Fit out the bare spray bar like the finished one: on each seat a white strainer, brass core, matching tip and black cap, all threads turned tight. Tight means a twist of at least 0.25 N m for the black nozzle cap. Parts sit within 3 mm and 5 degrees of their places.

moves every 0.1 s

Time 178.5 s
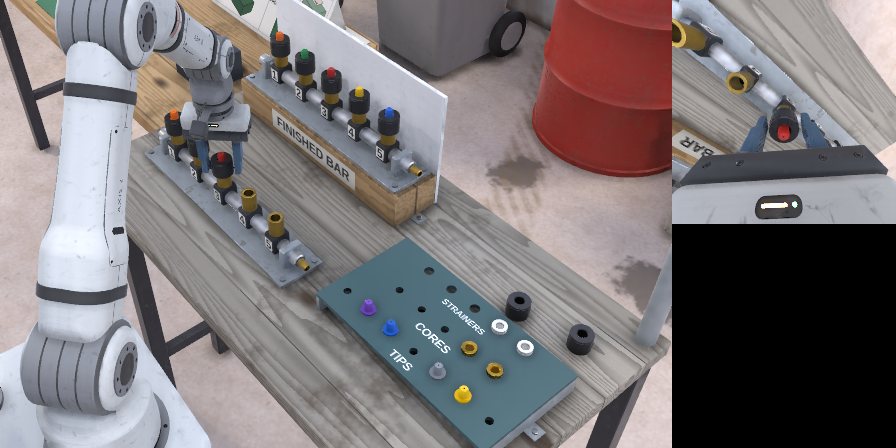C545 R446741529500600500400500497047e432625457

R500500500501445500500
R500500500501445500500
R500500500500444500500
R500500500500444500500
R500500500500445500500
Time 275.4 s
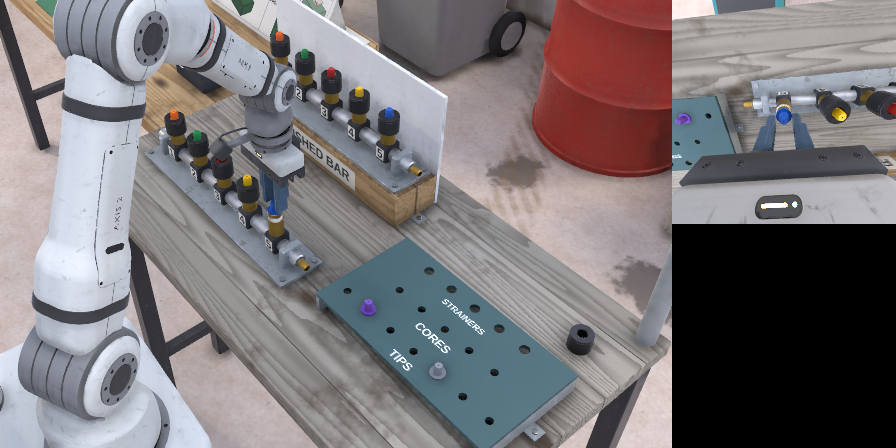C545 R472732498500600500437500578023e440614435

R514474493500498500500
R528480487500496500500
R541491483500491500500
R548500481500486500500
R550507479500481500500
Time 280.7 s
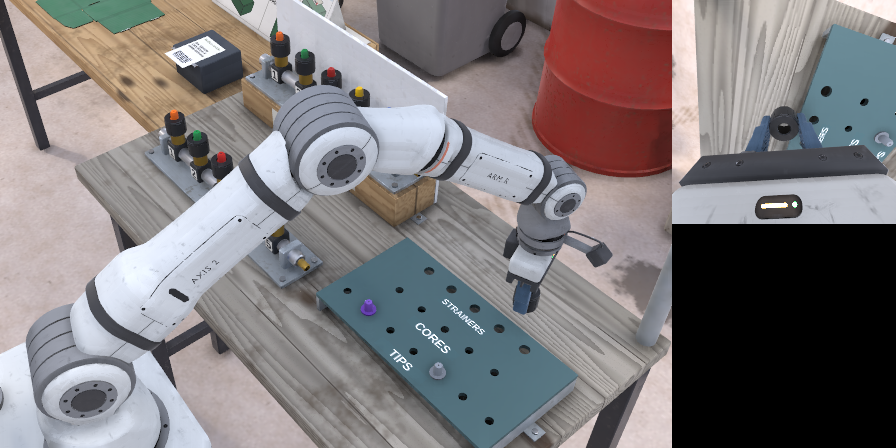C545 R568746457500600500453500412037e492641426

R451487521500477500500
R451488520500477501500
R452488520500477501500
R453488520500477501500
R452488520500477501500
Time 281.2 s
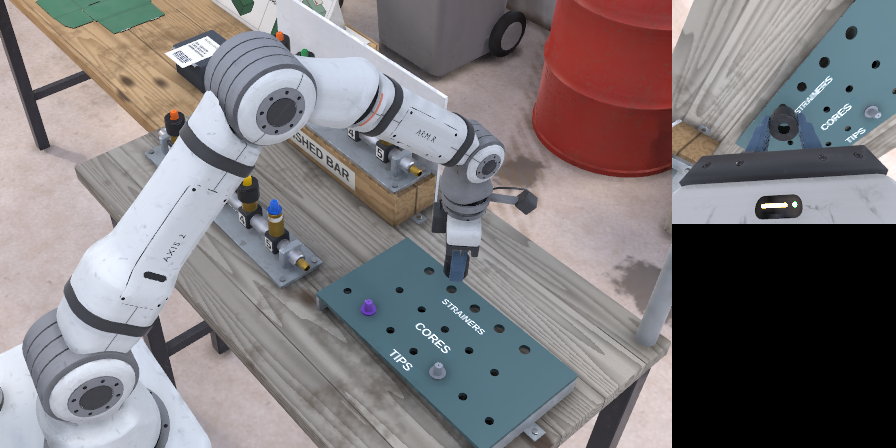C545 R541739468500600500495500400037e475627429

R452488521500477500500
R452488521500477500500
R452488520500477501500
R452488520500477501500
R452488520501477501500
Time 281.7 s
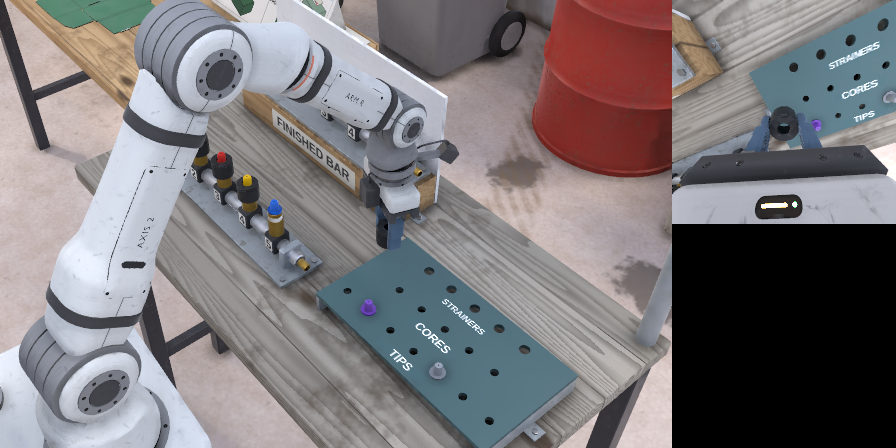C545 R515733479500600500538499408037e459618430

R452488521501477501500
R453488521500478501500
R453488520500480500500
R452488520500482500500
R452488520500487501500
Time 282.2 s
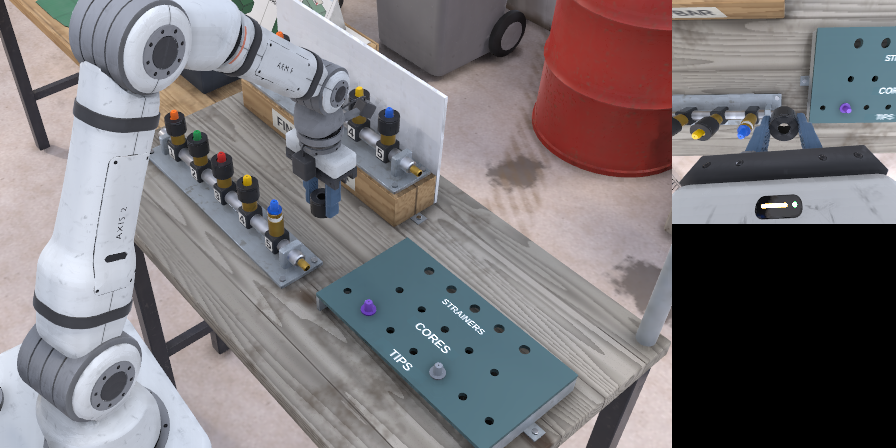C545 R489727490501600500571499430037e444612430

R454491520500491501500
R464497516
R475502511500499501500
R487503506
hold
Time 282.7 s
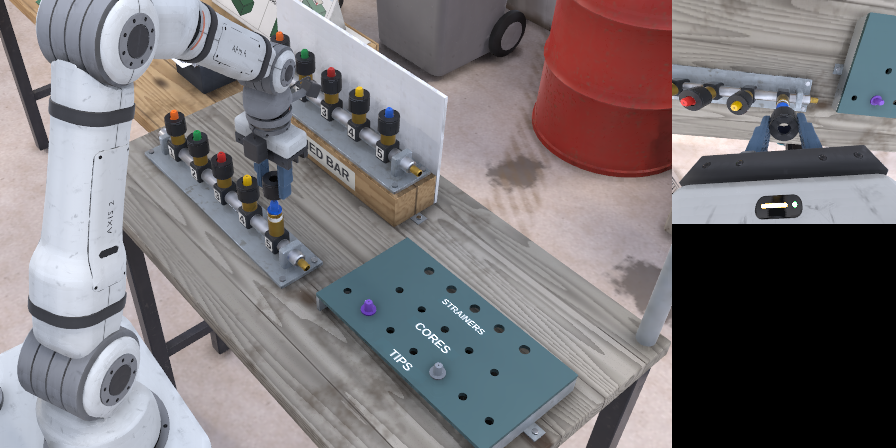C545 R472725498500600500577500436037e437611431

R500500500
hold
R501501500
R500507500
R500514500
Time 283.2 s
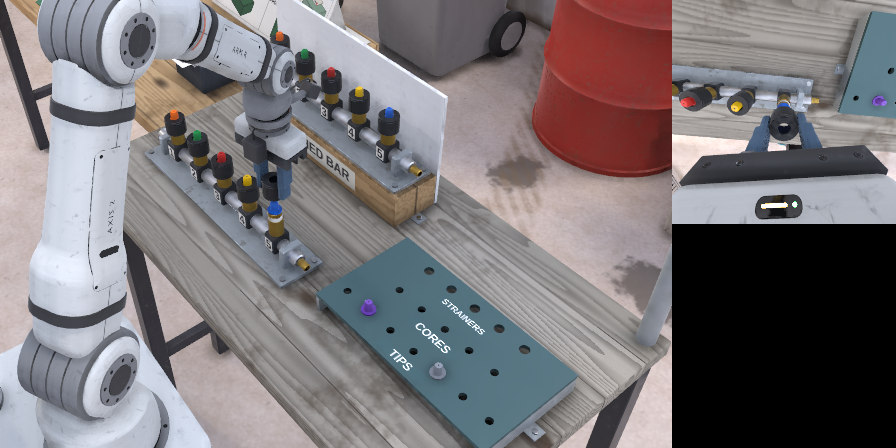C545 R471726498500600500577500436037e438612431

R501517500
R500518500
R500518500
R500517500
R500517499
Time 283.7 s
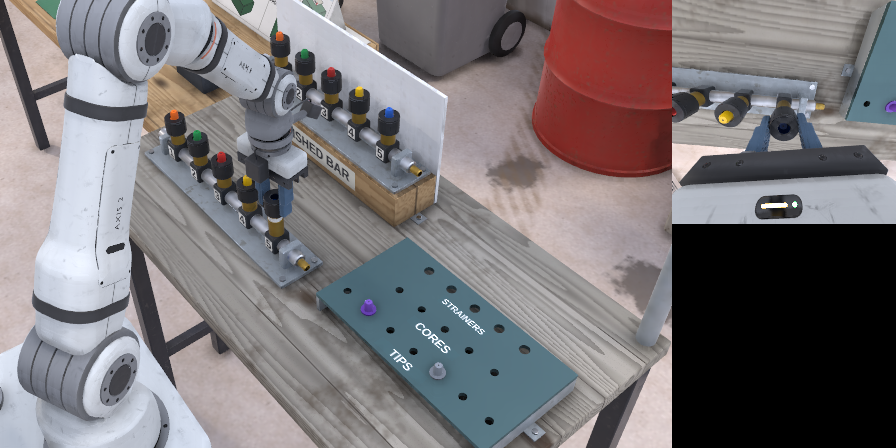C545 R472736498500600500577500436037e440614437

R500515499
R500509500
hold
hold
R501502500500523500500
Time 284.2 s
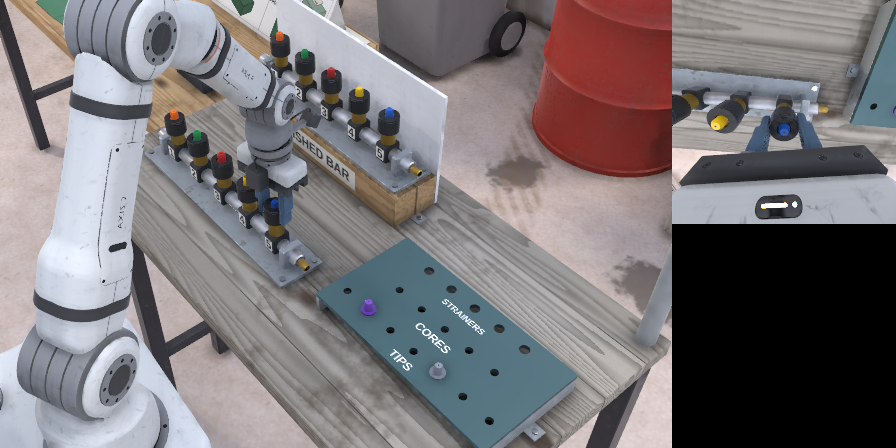C545 R471740498500600500577500436037e441616439

R501502500500546500500
R501502500500555499500
R501502500500556499500
R501502500500556500500
R501502500499556500500
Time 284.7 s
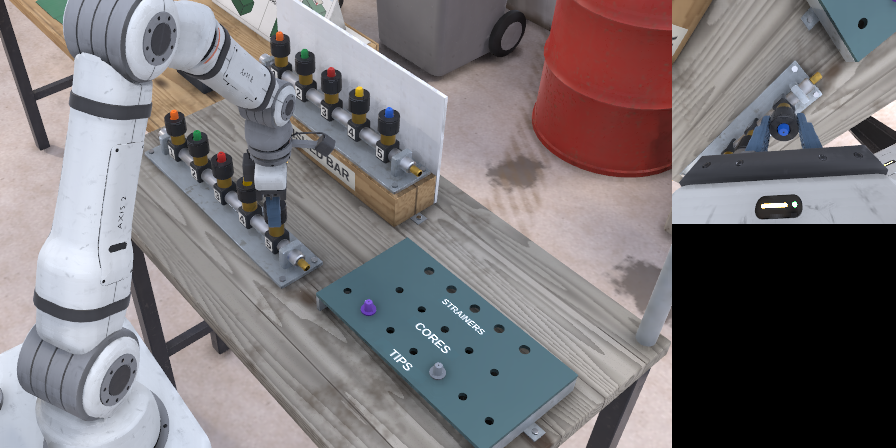C545 R471740498500600501492501400037e441615438

R501502500499556500500
R501502500499556500500
R500502500499556500500
R500502500499557500500
R500502500499557500500
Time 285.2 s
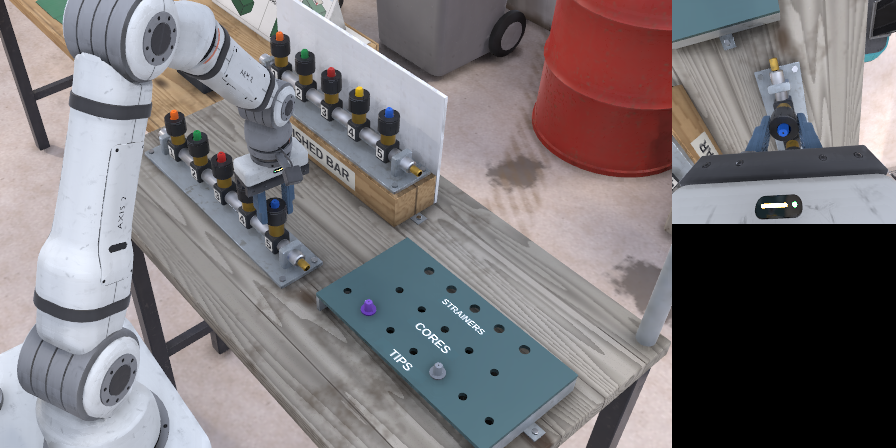C545 R471740498500600501410501457037e441615438

R500502500499556500500
R500502500499556501500
R500502501499556501500
R501502501499556501500
R501502501500556501500
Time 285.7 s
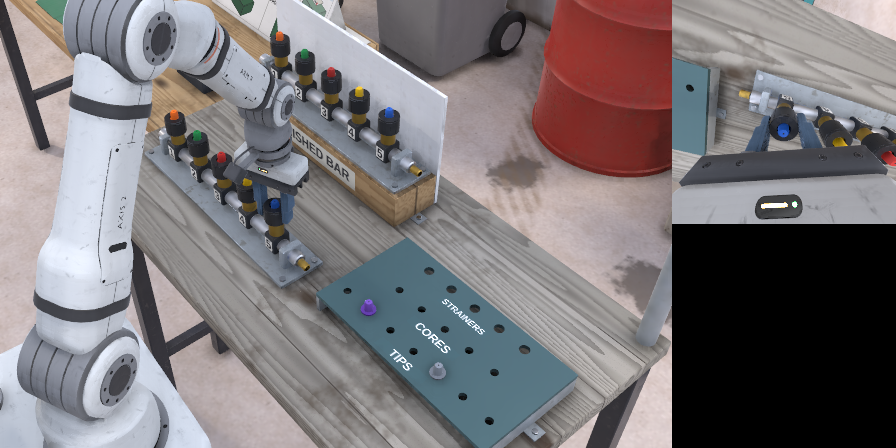C545 R471740498500600500417500556037e441616439

R501502501500556500500
R501502501500557500500
R501502501500557500500
R501502501500556500500
R501502501500556500500
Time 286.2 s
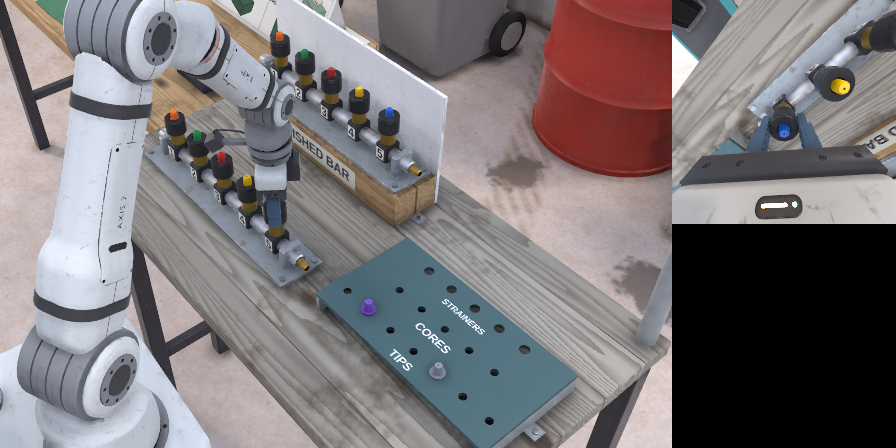C545 R471740498500600500507500600037e441616439

R501502501500556500500
R501502501500556500500
R501502500500557500500
R501502500500557500500
R501502500500556500500
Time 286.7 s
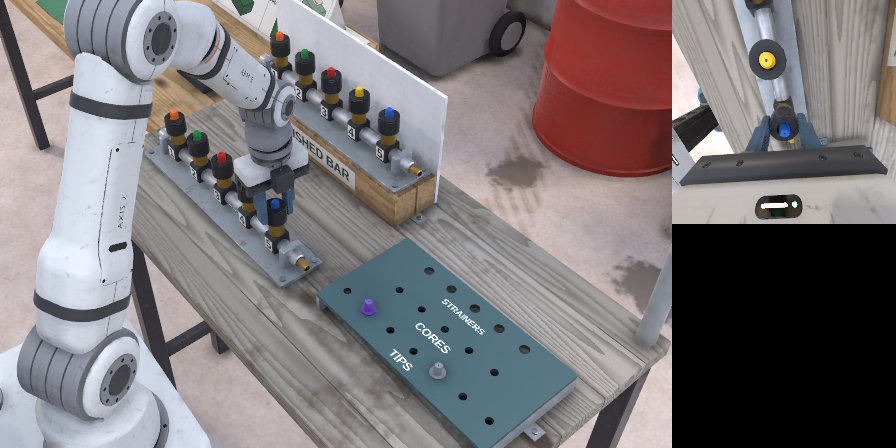C545 R471740498500600500590500544037e441616439

R501502500500556500500
R501502500500553500500
R501502500500533500500
R501502500500512500500
hold
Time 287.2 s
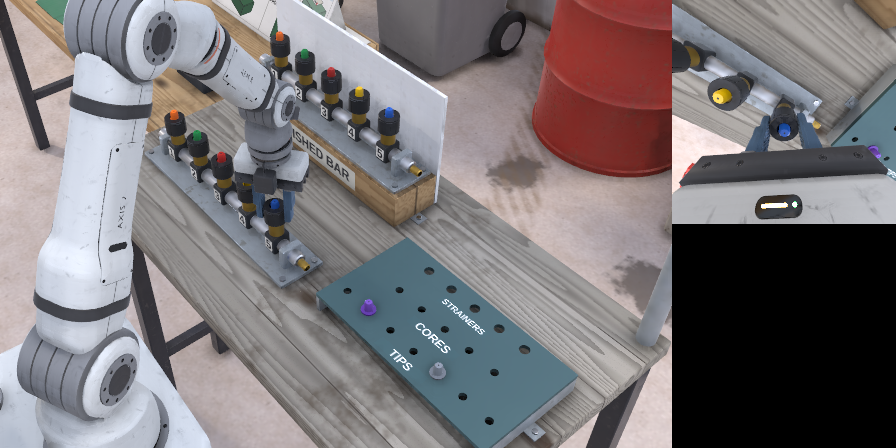C545 R471740498500600500597500476037e441616439

hold
R501502500500500500510
hold
hold
R501501500
R500499500500497500500
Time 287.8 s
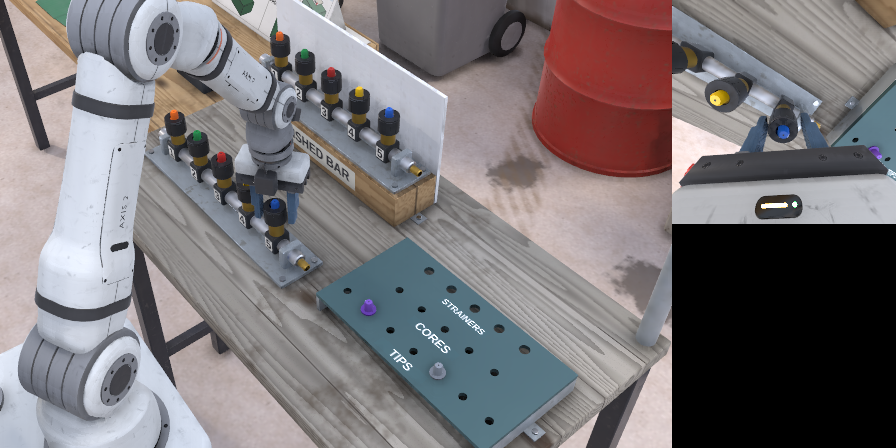C545 R472741498500600500597500475047e442616439

R500499500500477500500
R500500500500456500500
R500500500500447500500
R500499500500445500500
R500499500500444500500
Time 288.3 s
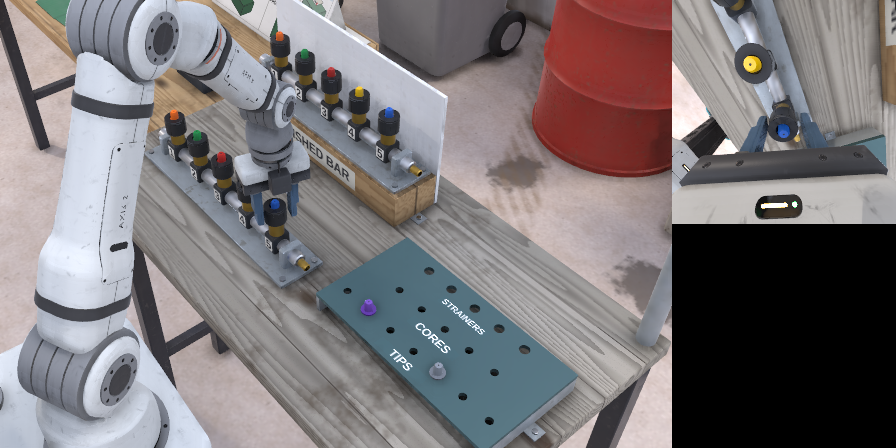C545 R472741498500600500588500548047e442616439

R500500500500444501500
R500500500500445501500
R500500500501445500500
R500500500501445500500
R500500500500445500500
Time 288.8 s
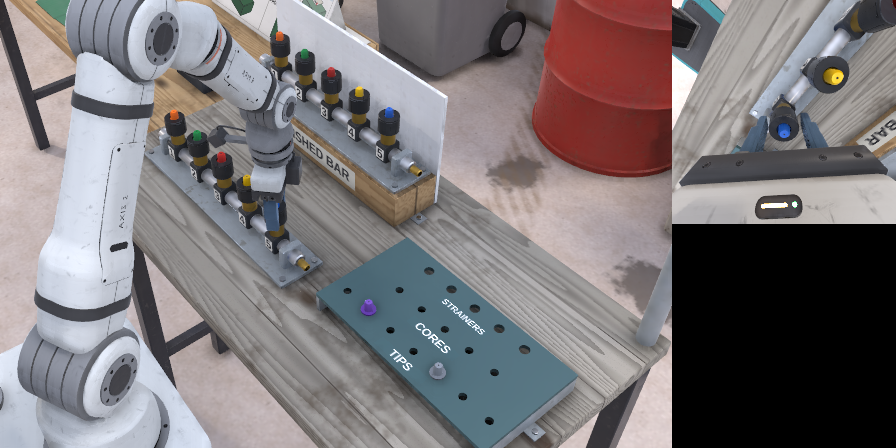C545 R472741498500600500503500600047e442616439

R500500500500444500500
R499500500500444500500
R500499500500445500500
R500500500500445500500
R500500500500445500500
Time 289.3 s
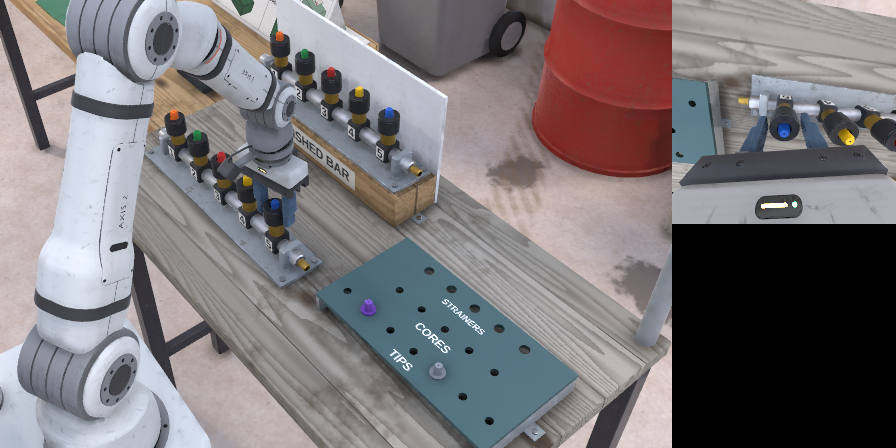C545 R472741498500600500415500553047e442616439

R500500500500444500500
R500500500500444500500
R500500500500445500500
R500500500500445500500
R500499500500445500500
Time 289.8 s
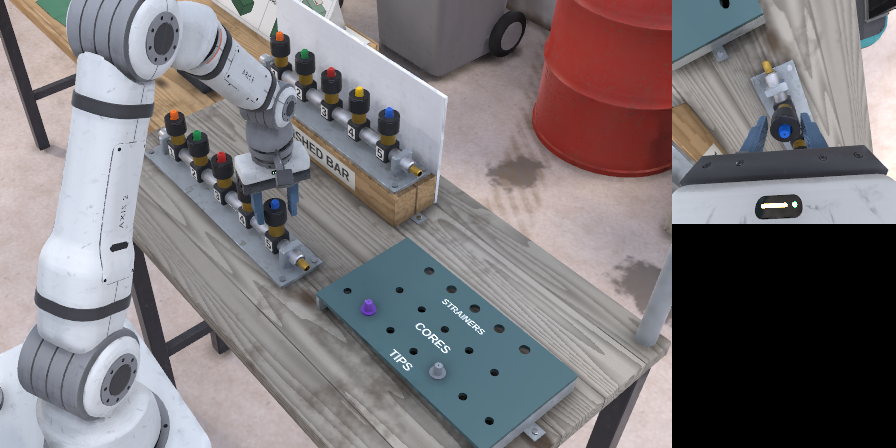C545 R472741498500600500412500453047e442616439

R500500500500444500500
R500500500500444500500
R499500499500445501500
R500500499501445501500
R500500500501445500500
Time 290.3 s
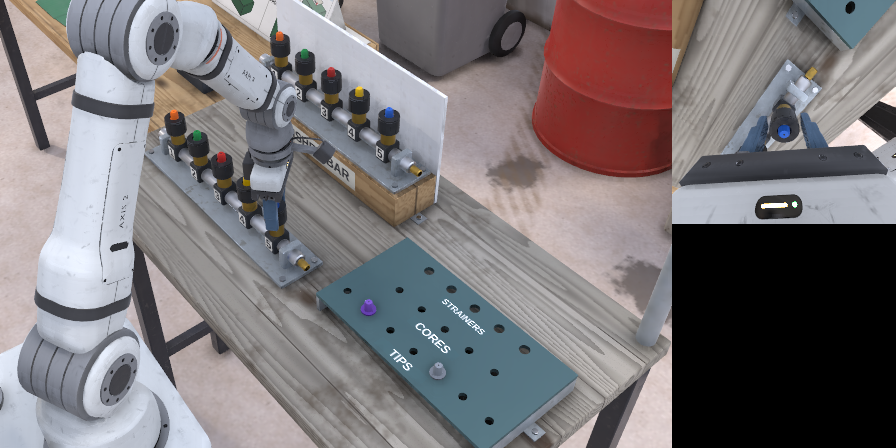C545 R472741498500600500496500400047e442616439

R500499500500445500500
R500499500500444500500
R500500500501448500500
R500500500501468500500
R500500500500489500500
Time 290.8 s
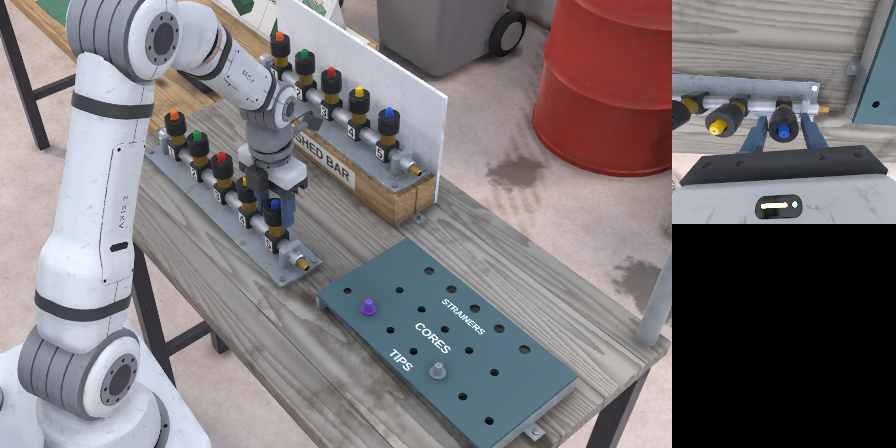C545 R472741498500600500576500435047e442616439

hold
R500500500500500500460
R500500500500500500460
R500500500500500500460
R500500500500500500462
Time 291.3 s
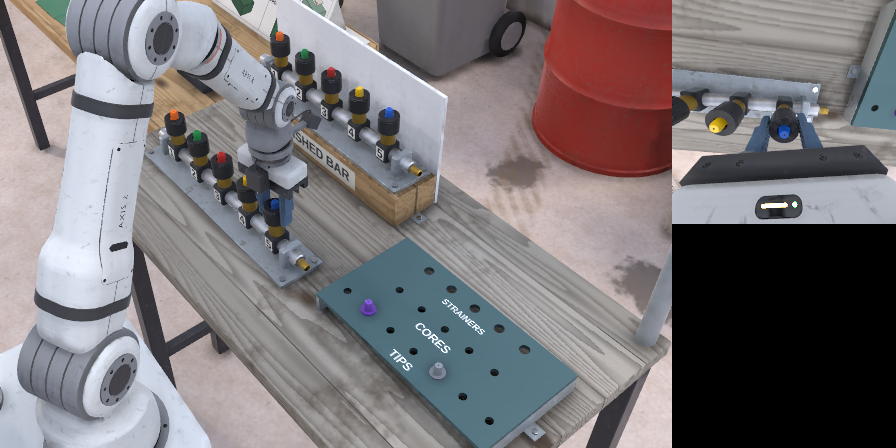C545 R471741498500600500577500436037e442616439

R500500500500504500500
R500500500500523500500
R500500500500544500500
R500500500500554500500
R500500500500555500500
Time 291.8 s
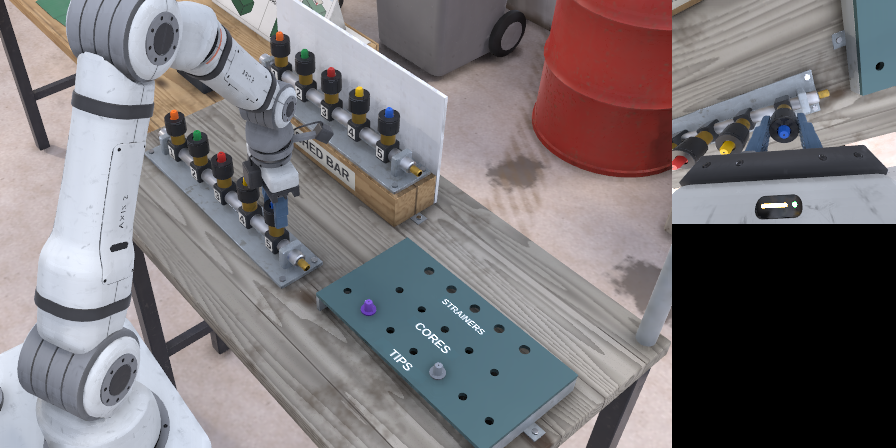C545 R472741498500600500532500405037e442616439

R500500500500555500500
R500500500499556500500
R500500500499556500500
R500500501499555500500
R500500501499555500500
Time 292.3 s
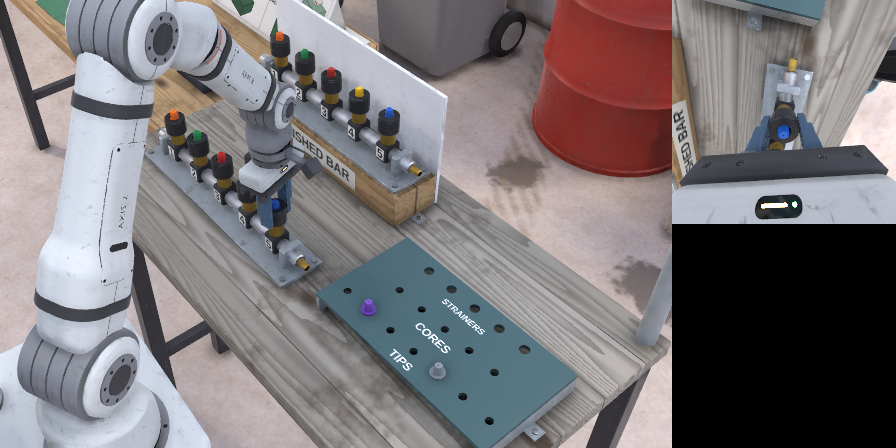C545 R472741498500600500435500424037e442616439

R500500501499556500500
R500500501499556500500
R500500501500555500500
R501500501500555500500
R501500501500556500500
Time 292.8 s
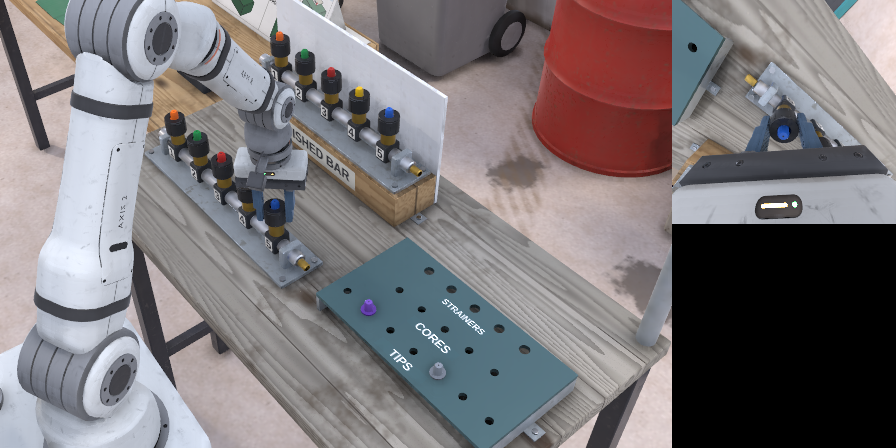C545 R471741498500600500402500518037e441616439

R501500501500556500500
R501500501500555500500
R501500501500555500500
R502500501500556500500
R502500501500556500500
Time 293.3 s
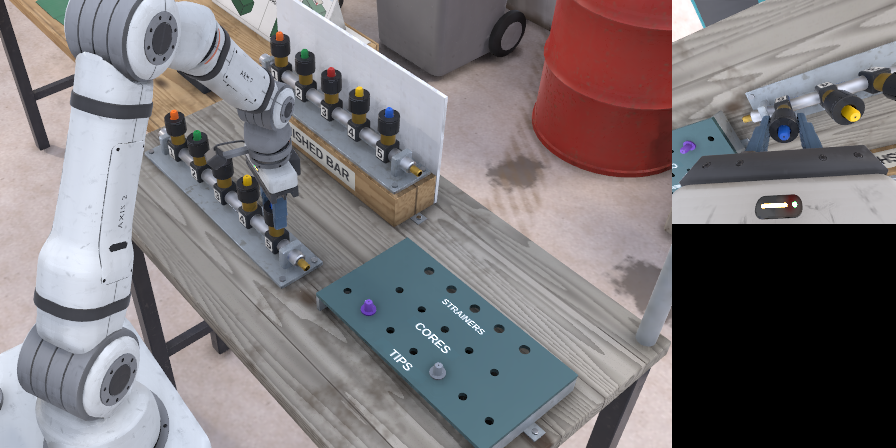C545 R471741498500600500466500594037e441616439

R502500501500556500500
R502500501500555500500
R502500500500555500500
R502500500500556500500
R502500500500556500500
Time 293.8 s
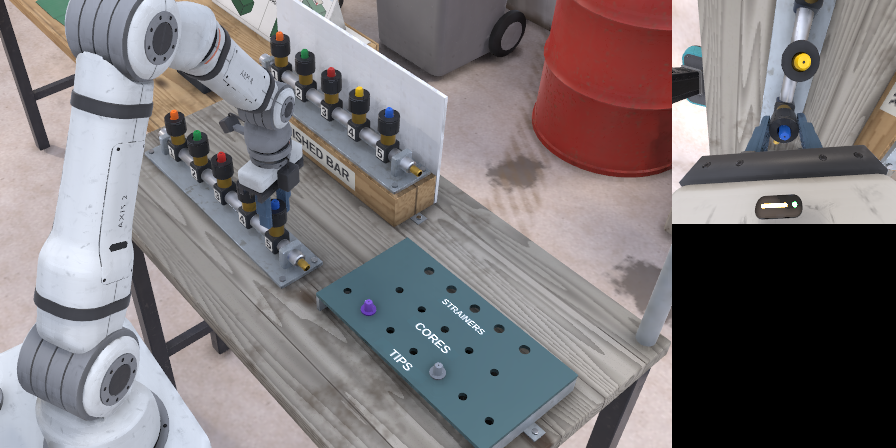C545 R471741498500600500565500576037e441616439

R502500500500555500500
R501500499500555500500
R501500499500556500500
R501500499500552500500
R501500499500532500500
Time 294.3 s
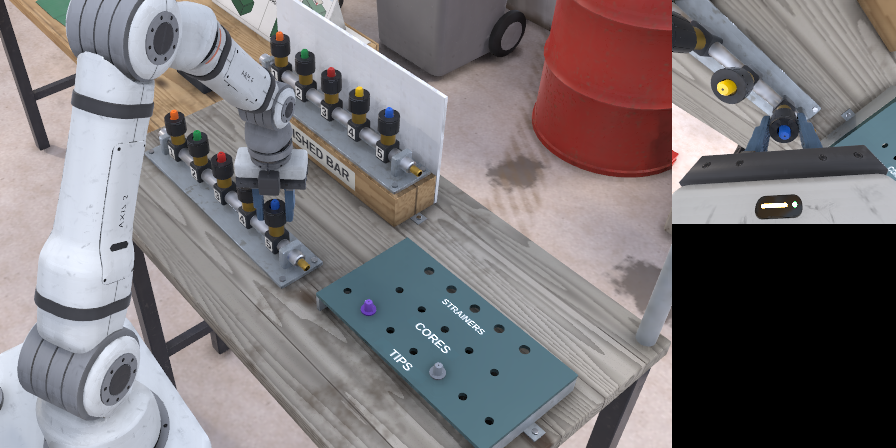C545 R471741498500600500599500485037e442616439

R501500499500512500500
hold
hold
R501500499500499500510
hold
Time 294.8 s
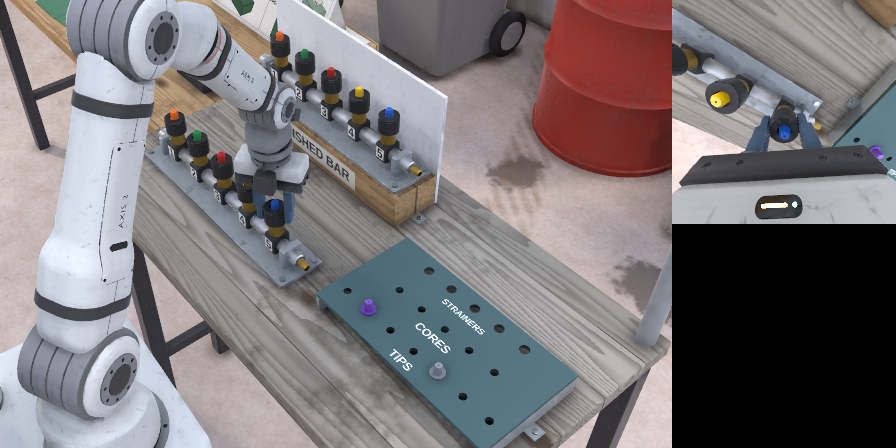C545 R471741498500600500597500474039e442616439

hold
hold
R499499500500496500500
R499499500500477500500
R500500500500456500500
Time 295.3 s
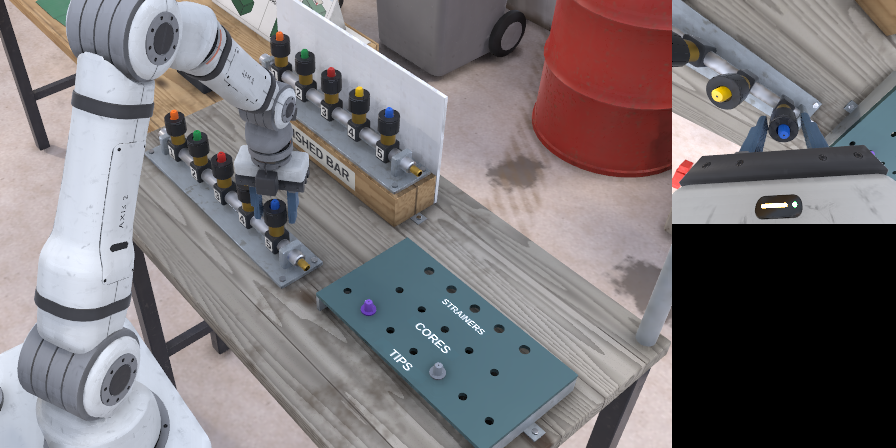C545 R471741498500600500599500489047e442616439

R500500500500446500500
R500500500500445501500
R500500500500445501500
R500500500500445500500
R500500500500444500500
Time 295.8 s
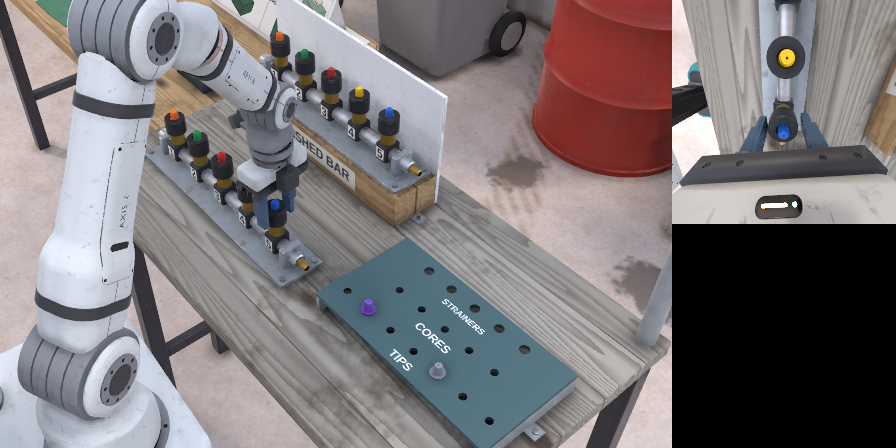C545 R472741498500600500561500579047e442616439

R500499500500444500500
R500500500500445500500
R500500500500445500500
R500500500500445501500
R500500500500444501500
